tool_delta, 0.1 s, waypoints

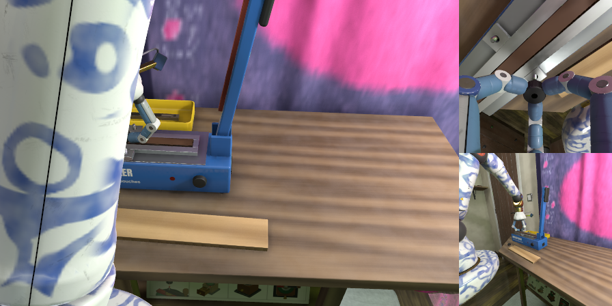R -165 417 517, 1 100 0, 28 0 -96, 20, tips 0 -19 131, 15 9 131, -16 9 131. Base. Camera 527, 2 65 76, 100 -3 0

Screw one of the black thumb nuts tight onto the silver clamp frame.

R500500500501500500485t500505498i493496496m508496495 B500500500
